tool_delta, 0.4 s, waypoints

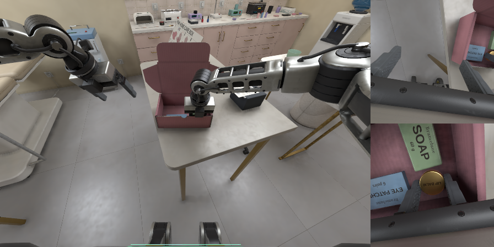R 52 413 393, 0 98 20, 100 0 1, 42. L -237 272 372, 17 93 34, 99 -16 -4, 107. Base. Head 0 49. Camera 435, 0 75 66, 100 0 0

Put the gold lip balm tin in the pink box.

R500501500500500500514 L500500500500500500445 B500500500
